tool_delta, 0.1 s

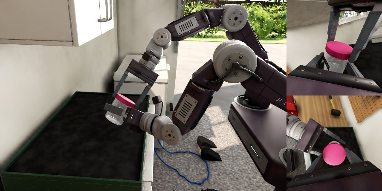R -59 330 696, -50 81 -30, -86 -50 9, 79. L -94 367 684, -76 8 65, 57 57 59, 79. Camera 515, 1 41 91, 100 -2 0

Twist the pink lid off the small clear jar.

R500500499500501493521 L500501501500500501490
